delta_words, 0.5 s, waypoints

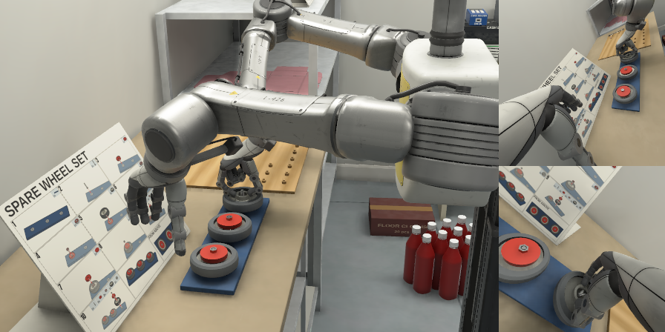R -41 656 1300, 11 99 2, -97 10 21, 15, tips 16 29 122, 18 72 124, 7 48 68, -11 46 60. L -149 477 831, 0 100 0, 55 0 -83, 104, tips 9 10 133, 25 -112 135, 6 -113 135, -11 -113 131. Base. Camera 708, -1 41 91, 100 4 0

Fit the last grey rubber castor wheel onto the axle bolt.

R up 1 open 7t499495500i499506500m500500502r500500501 L right 0 B500500500
